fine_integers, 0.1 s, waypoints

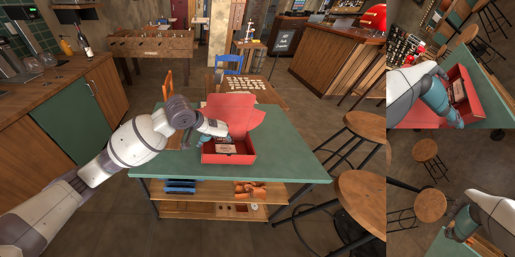R 517 -491 1112, 77 -9 -63, -61 -41 -68, 30, tips 21 33 153, 30 83 155, 6 83 154. L 647 39 940, 32 2 -95, -36 93 -10, 80, tips 21 11 153, 21 -126 154, 9 -54 92. Head 15 42. Camera 214 21 1404, 71 18 -68, 25 -97 0
51705,-49138,111187,-20916,14190,-10615,2983,2107,3287,15311,2969,8298,15480,596,8322,15415,64684,3869,93962,-5422,27617,-635,8002,2105,1050,15281,2120,-12597,15387,892,-5387,9240,2534,7416

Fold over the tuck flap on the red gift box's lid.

55941,-37549,109765,-15552,14617,-6144,2970,2164,3294,15265,2966,8318,15485,597,8270,15433,64707,3786,93933,-5416,27620,-626,7990,2113,976,15296,2115,-12667,15436,893,-5388,9252,2532,7416
